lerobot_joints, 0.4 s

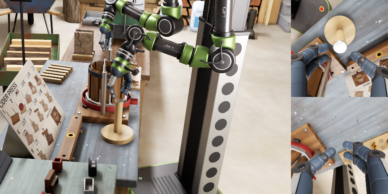R joints 54 -13 116 41 -107 89, 301 -408 203, 0 0 -100, -68 -74 0, 14, tips 0 -16 145, 12 15 147, -12 15 147. L joints -30 -16 118 -33 -81 -123, 385 116 203, 0 0 -100, 88 48 0, 41, tips 0 30 145, 12 -28 147, -12 -29 146. Torso joints 738. Base. Camera 838 1478 905, -35 -83 -44, -93 35 8
{"right_j1.pos": 54.3, "right_j2.pos": -13.0, "right_j3.pos": 115.9, "right_j4.pos": 41.4, "right_j5.pos": -107.3, "right_j6.pos": 89.4, "right_grip.pos": 11, "right_thumb_x.pos": 0.0, "right_thumb_y.pos": -16.1, "right_thumb_z.pos": 145.3, "right_index_x.pos": 11.5, "right_index_y.pos": 14.9, "right_index_z.pos": 146.8, "right_middle_x.pos": -11.5, "right_middle_y.pos": 14.7, "right_middle_z.pos": 146.7, "left_j1.pos": -29.6, "left_j2.pos": -15.5, "left_j3.pos": 118.2, "left_j4.pos": -33.5, "left_j5.pos": -80.7, "left_j6.pos": -122.7, "left_grip.pos": 33, "left_thumb_x.pos": 0.0, "left_thumb_y.pos": 30.0, "left_thumb_z.pos": 145.4, "left_index_x.pos": 11.5, "left_index_y.pos": -28.5, "left_index_z.pos": 146.9, "left_middle_x.pos": -11.5, "left_middle_y.pos": -28.6, "left_middle_z.pos": 146.3, "t1.pos": 738.4, "forward.pos": 0.0, "left.pos": 0.0, "turn_left.pos": 0.0}

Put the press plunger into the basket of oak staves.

{"right_j1.pos": 54.3, "right_j2.pos": -13.0, "right_j3.pos": 115.9, "right_j4.pos": 41.3, "right_j5.pos": -107.3, "right_j6.pos": 89.4, "right_grip.pos": 11, "right_thumb_x.pos": 0.0, "right_thumb_y.pos": -16.2, "right_thumb_z.pos": 145.3, "right_index_x.pos": 11.5, "right_index_y.pos": 15.0, "right_index_z.pos": 146.8, "right_middle_x.pos": -11.5, "right_middle_y.pos": 14.8, "right_middle_z.pos": 146.7, "left_j1.pos": -29.1, "left_j2.pos": -15.6, "left_j3.pos": 116.4, "left_j4.pos": -33.8, "left_j5.pos": -79.5, "left_j6.pos": -121.3, "left_grip.pos": 33, "left_thumb_x.pos": 0.0, "left_thumb_y.pos": 30.1, "left_thumb_z.pos": 145.3, "left_index_x.pos": 11.5, "left_index_y.pos": -28.8, "left_index_z.pos": 147.0, "left_middle_x.pos": -11.5, "left_middle_y.pos": -28.8, "left_middle_z.pos": 146.2, "t1.pos": 738.4, "forward.pos": 0.0, "left.pos": 0.1, "turn_left.pos": 0.0}
